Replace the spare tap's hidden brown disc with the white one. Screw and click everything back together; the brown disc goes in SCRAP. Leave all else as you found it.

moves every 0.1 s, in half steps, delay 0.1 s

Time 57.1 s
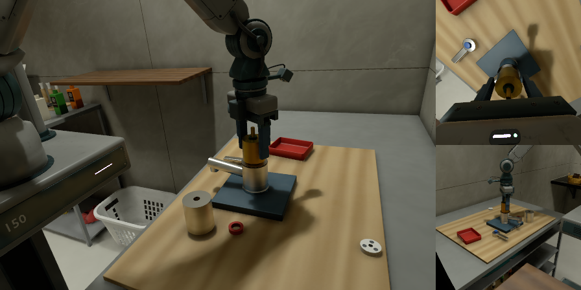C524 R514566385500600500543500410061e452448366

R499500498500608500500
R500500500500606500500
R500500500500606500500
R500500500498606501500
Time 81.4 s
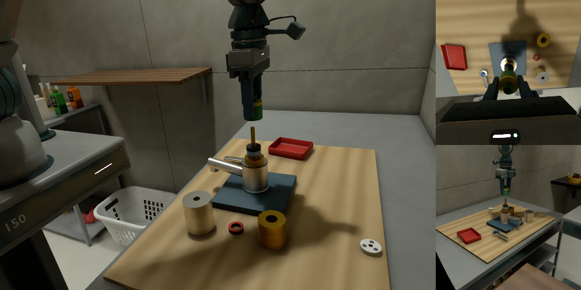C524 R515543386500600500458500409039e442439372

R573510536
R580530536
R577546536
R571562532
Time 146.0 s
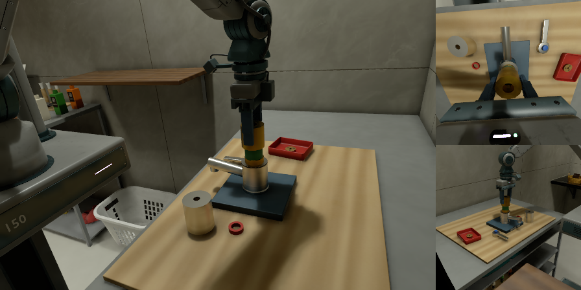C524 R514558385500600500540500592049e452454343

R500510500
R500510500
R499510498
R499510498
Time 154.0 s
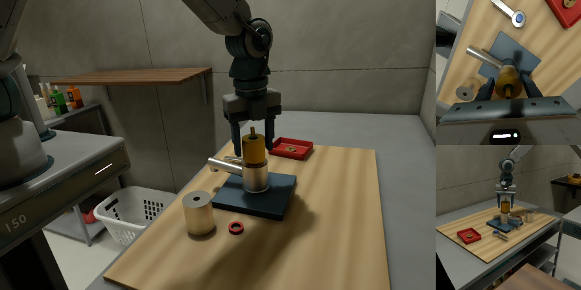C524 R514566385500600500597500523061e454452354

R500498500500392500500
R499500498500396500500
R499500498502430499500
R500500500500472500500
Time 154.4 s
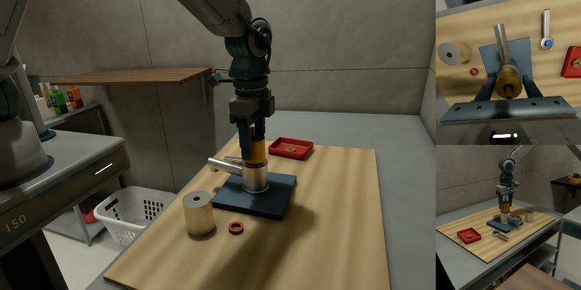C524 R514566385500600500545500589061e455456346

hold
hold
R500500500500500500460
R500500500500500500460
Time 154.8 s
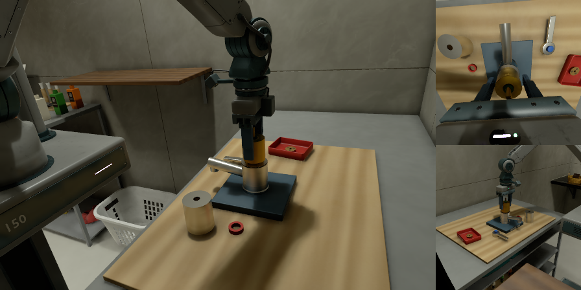C524 R514566385500600500540500592061e456456345

R500500500500500500460
R500500500500502500490
R500500500500502500490
R500500500500500500490
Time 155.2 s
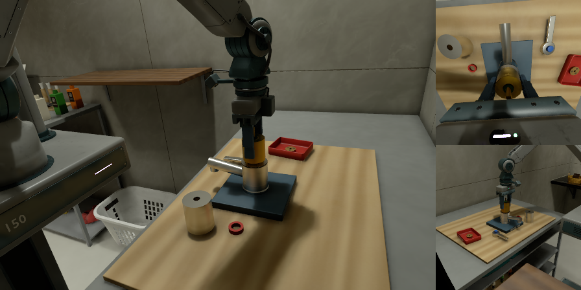C524 R514566385500600500540500592050e456456345

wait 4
R500500500500544500500
R500500500500590500500
R500500500500606500500
R500500500500606500500
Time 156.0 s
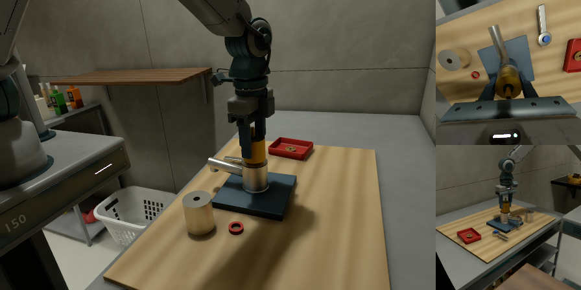C524 R514566385500600500567500574050e455454348

R498502501500606500500
R498502501501608502500
R498502501501608502500
R498502501501606502500
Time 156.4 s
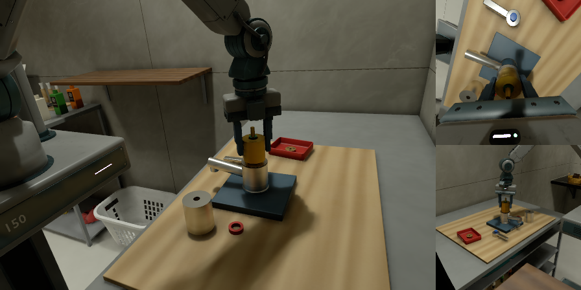C524 R514566385501600500600499503050e454451356

R498502501499606503500
R498502501499608503500
R498502501501608502500
R498502501501606502500
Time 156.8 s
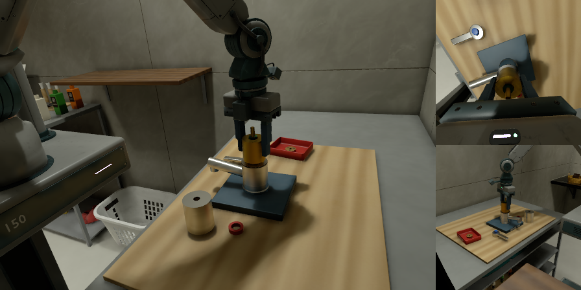C524 R514566385501600500571499430050e452448365

R498502501501606502500
R498502501502606503500
R498502501502608503500
R498502501501608502500
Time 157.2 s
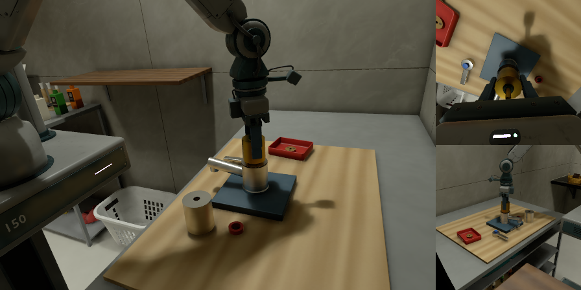C524 R514566385501600499499499400050e451447373

R498502501501606502500
R498502501501606502500
R498502501503608501500
R498502501503608501500
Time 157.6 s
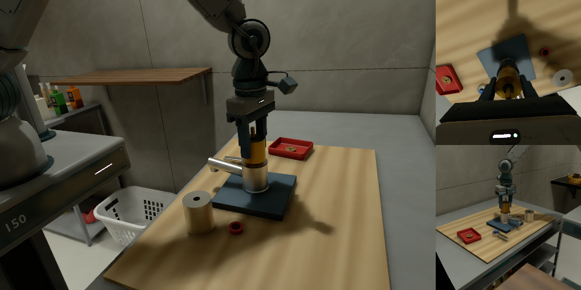C524 R514566385500600499427500431050e451447381

R498502501501606502500
R498504501500606500500
R498504501500606500500
R498504501500606500500
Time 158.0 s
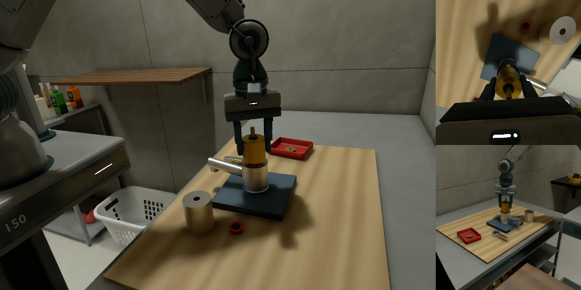C524 R514566385500600500400500495050e450448389

R498504501500608500500
R498504501500600500500
R500502500500562500500
R500502500500522500500
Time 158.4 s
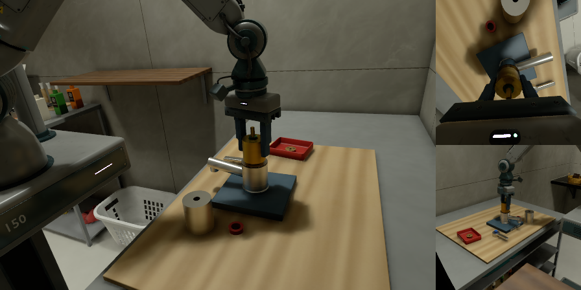C524 R514566385500600500433500574050e449449397

hold
hold
R498502501500500500511
hold
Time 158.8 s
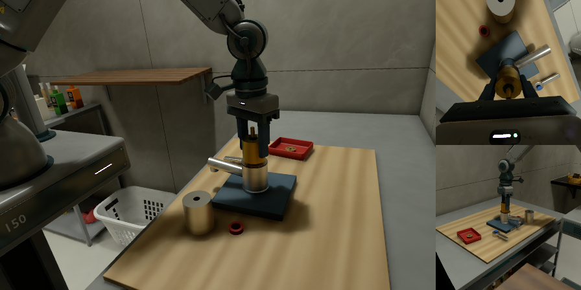C524 R514566385500600500441500581050e449450398

hold
hold
R501500497500474500500
R501500497500432500500
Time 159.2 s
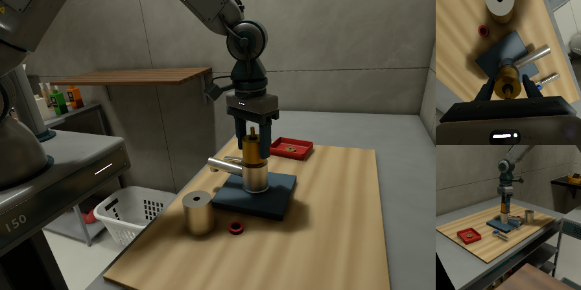C524 R514566386500600500441500581061e449450398

R500500500500404500500
R500500500500394500500
R500498500502394499500
R500498500502394499500
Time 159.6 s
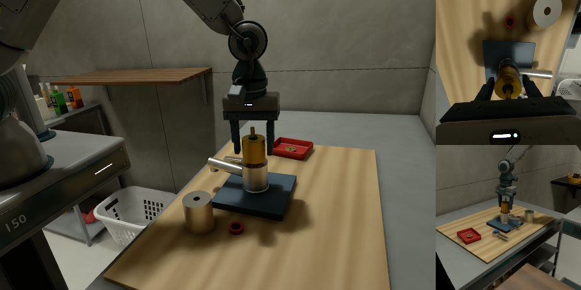C524 R514567385500600500405500530061e450448392

R499500498500392500500
R500500500500392500500
R500500500500394500500
R500500500500394500500
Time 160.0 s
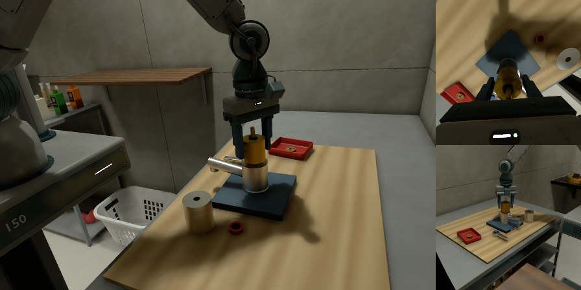C524 R514567385500600500418500443061e451447383

R500500500500394500500
R500500500500394500500
R500498500502394499500
R500498500502394499500
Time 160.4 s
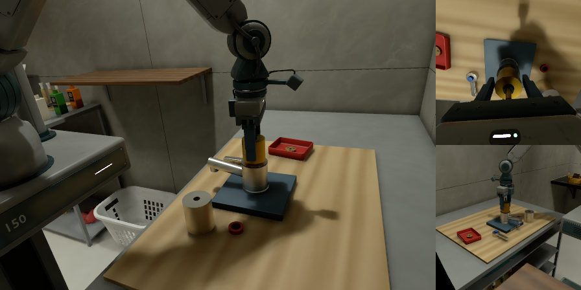C524 R514567386500600500483500401061e451447376

R499500498500392500500
R500500500500392500500
R500500500500394500500
R499500498500394500500
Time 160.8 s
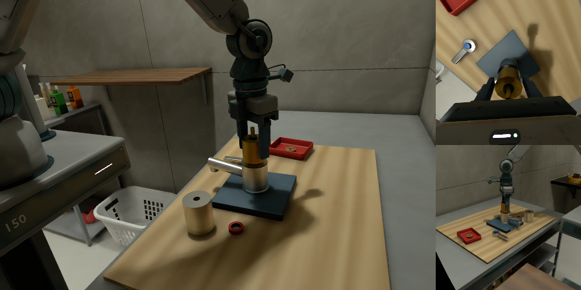C524 R514566386500600500560500420061e452448367

R500500500500394500500e506510455
R500500500502394499500
R499500498502394499500
R500500500501394497500
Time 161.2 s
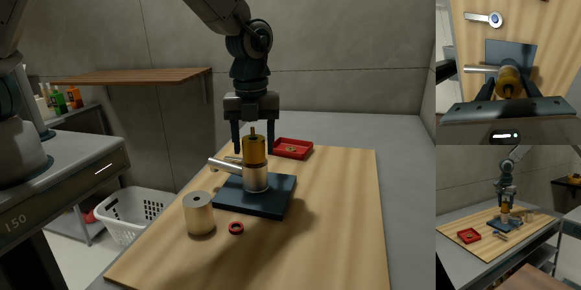C524 R514567385500600500597500478061e454450358

R500500500499394498500
R500500500500394500500
R500500500500392500500
R499500498500392500500
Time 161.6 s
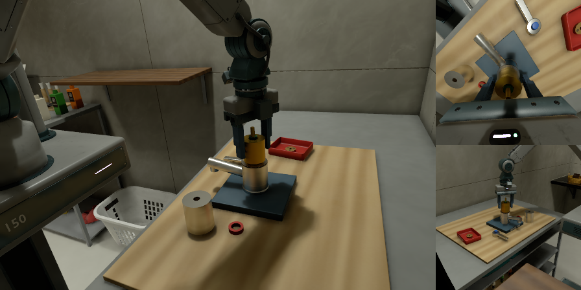C524 R514567385500600500578500563061e455453350

R500500500502418499500
R500500500502462499500
R500500500500490500500
hold
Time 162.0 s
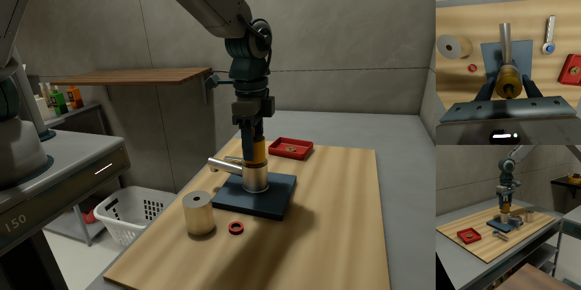C524 R514567385500600500540500592061e456457344

hold
R500500500500502500460
R500500500500500500460
R500500500500500500460
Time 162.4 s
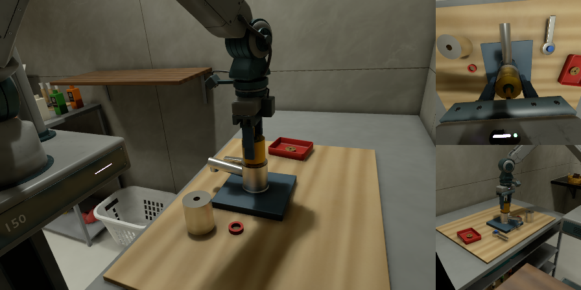C524 R514567385500600500540500592050e456457344

R500500500500500500490
R500500500500500500490
R500500500500500500490
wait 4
R500500500500544500500
R500500500500590500500
R498500501500606500500
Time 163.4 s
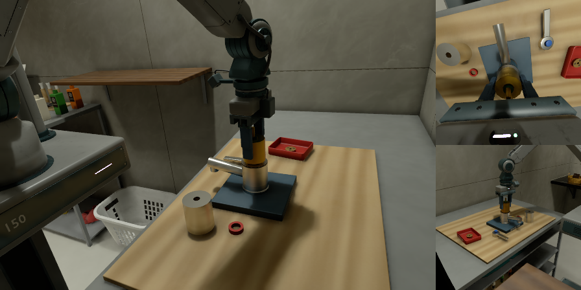C524 R514567385500600500559500580050e456456345

R498500501500606500500
R498500501498608501500
R498500501499608503500
R498500501501606502500
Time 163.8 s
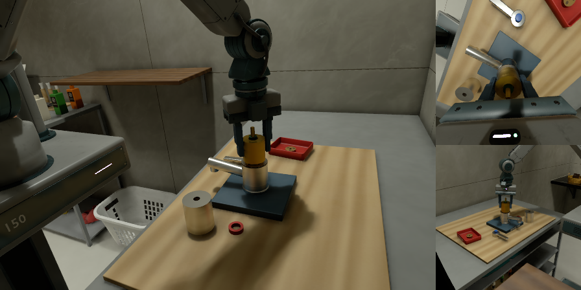C524 R514567385501600500597499523050e454452354

R498500501499606503500
R498500501499608503500
R498500501501608502500
R498502501501606502500
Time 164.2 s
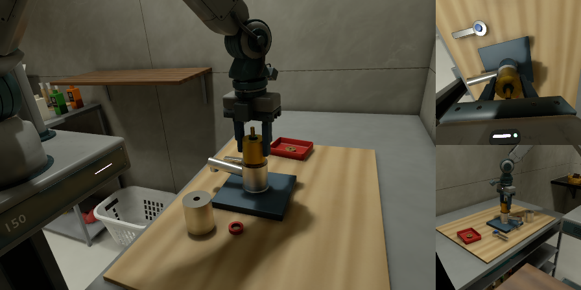C524 R514567385501600500584499445050e453449363

R498502501501606502500
R498502501501608502500
R498502501501608502500
R498502501501606502500
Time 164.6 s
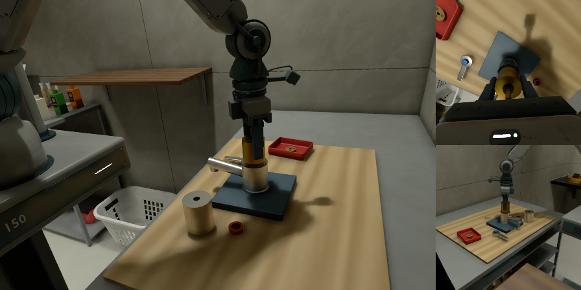C524 R514567385501600499519499402050e452447371

R498502501501606502500
R498502501503606501500
R498502501503608501500
R498502501503608501500
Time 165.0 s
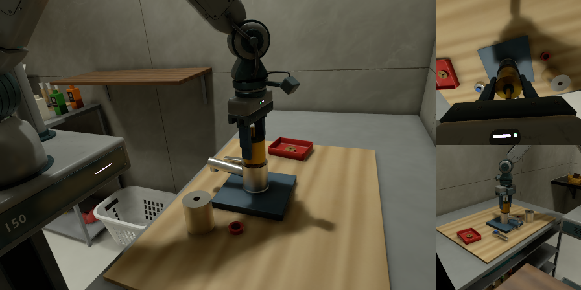C524 R514567385501600499434500424050e451447379

R498502501503606501500
R498502501503606501500
R498502501500608500500
R498502501500608500500
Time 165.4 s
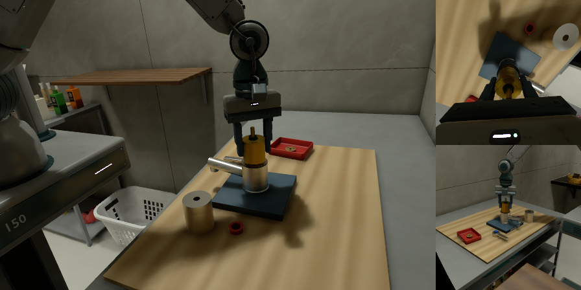C524 R514567385500600500401500485050e450447387

R498502501500606500500
R498502501500606500500
R500502500500600500500
R500502500500562500500
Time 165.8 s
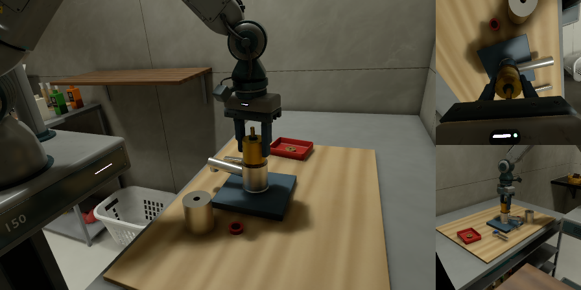C524 R514567385500600500427500568050e449449395

R498502501500522500500
hold
hold
R498502501500498500511
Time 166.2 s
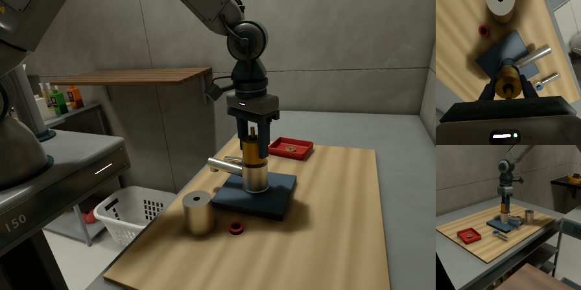C524 R514567385501600500441500581050e449450398

hold
R499500498500500500500
R501500497
R501500497500492500500
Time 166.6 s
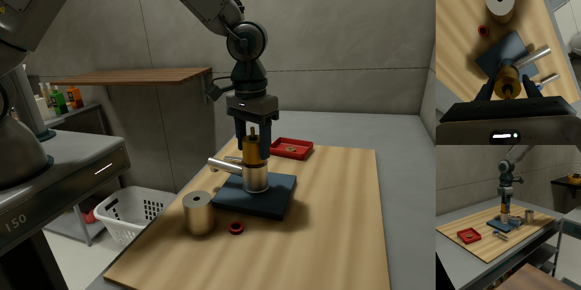C524 R514567386500600500441500581061e449450398

R500500500500454500500
R500500500500416500500
R500500500500396500500
R500498500500392500500
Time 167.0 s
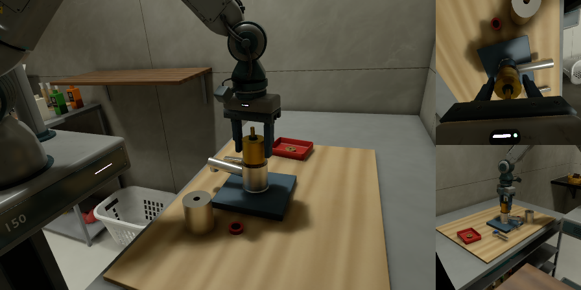C524 R514567385500600500413500549061e450449394

R500498500502394499500
R500500500502394499500
R499500498500394500500
R500500500500394500500
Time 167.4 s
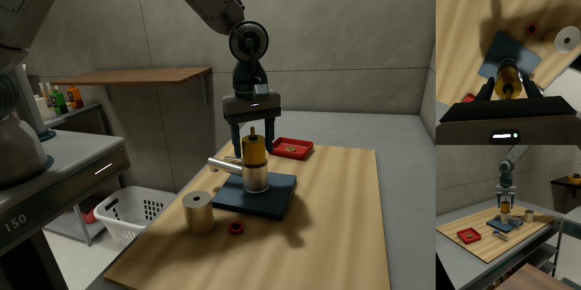C524 R514567385501600500404501471061e450447386

R500500500500392500500
R500498500500392500500
R500498500500394500500
R500500500500394500500
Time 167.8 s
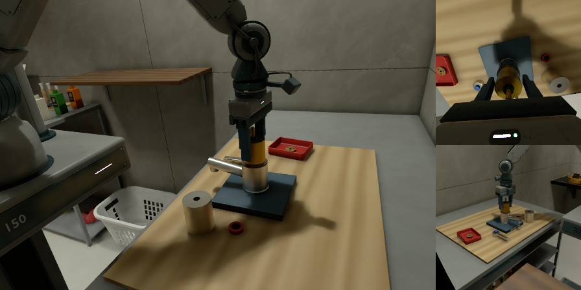C524 R514567386500600500455500411061e451447378

R499500498500394500500
R500500500502394499500
R500500500502394499500
R500500500500394500500
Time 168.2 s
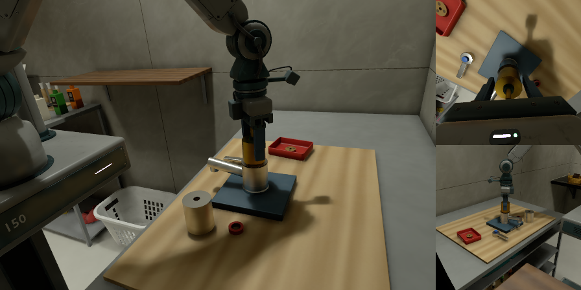C524 R514567386500600500533500406061e452447370

R500500500500394500500
R500500500500392500500
R499500498500392500500
R499500498502394499500
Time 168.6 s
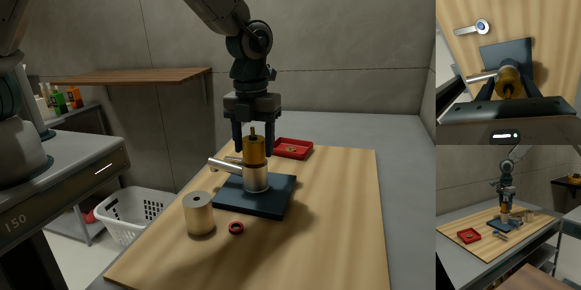C524 R514567386500600500586500450061e453449362

R500500500502394499500
R500498500499394498500
R500500500499394498500e505518457
R500500500500394500500
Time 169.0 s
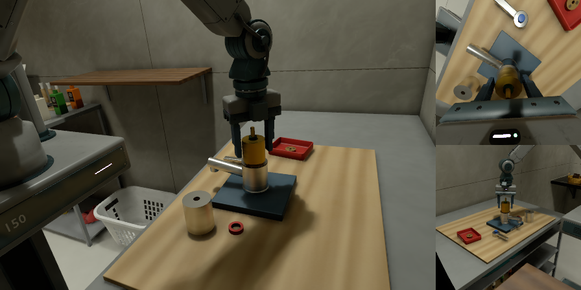C524 R514567386500600500593500537061e454452354

R499500498502394499500
R500500500502400499500
R498500501500438500500
R500500500500478500500
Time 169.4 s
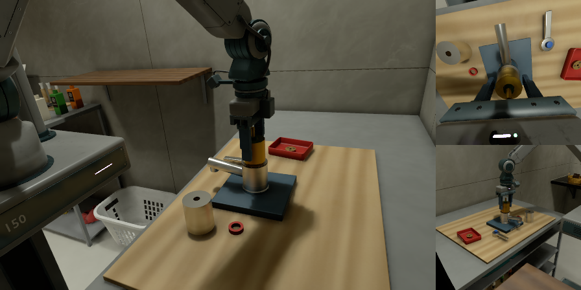C524 R514567385500600500543500590061e456456345

R500500500
hold
R500500500500502500460
R500500500500500500460
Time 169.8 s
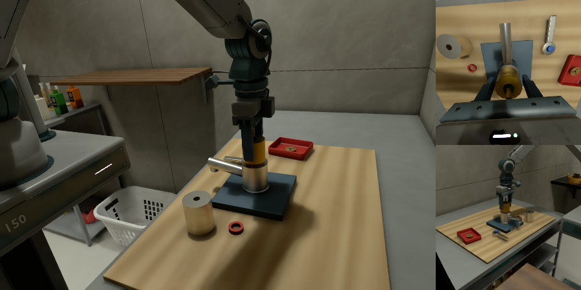C524 R514567385500600500540500592061e456457344

R500500500500500500460
R500500500500500500490
R500500500500500500490
R500500500500500500490
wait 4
R500500500500546500500
R500500500500590500500
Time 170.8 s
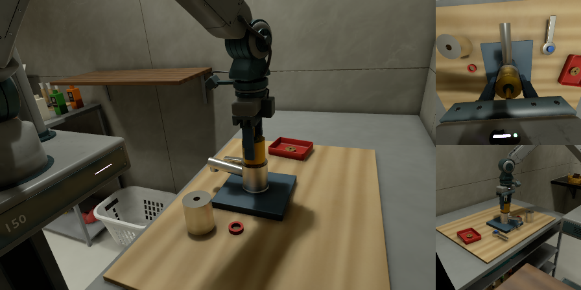C524 R514567385500600500540500592049e456457344

R500500500500606500500
R500500500501606502500
R498500501501606502500
R498500501499606503500
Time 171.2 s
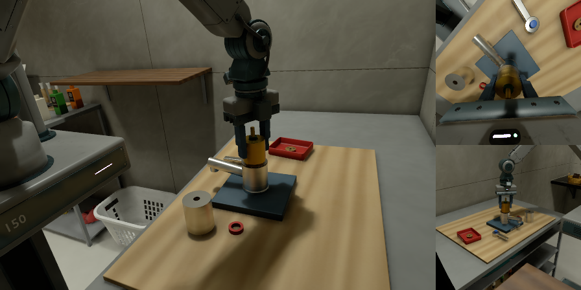C524 R514567385501600500591499542049e455453352

R498500501499608503500
R498500501499608503500
R498500501499606503500
R498502501499606503500
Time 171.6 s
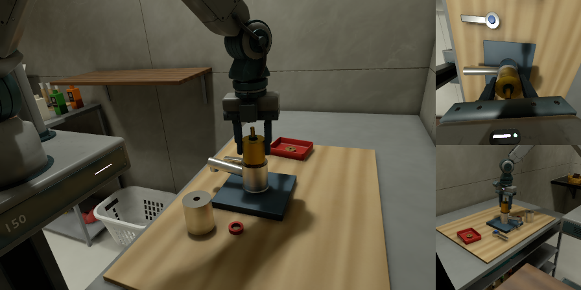C524 R514567385501600500593499463049e453450360

R498502501501608502500
R498502501501608502500
R498502501502606503500
R498502501502606503500
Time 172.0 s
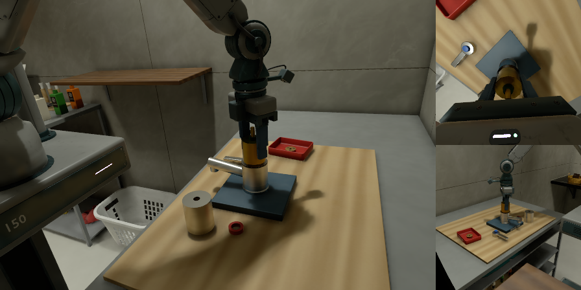C524 R514567385501600500538499407049e452448369

R498502501502606503500
R498502501501608502500
R498502501501608502500
R498502501501606502500
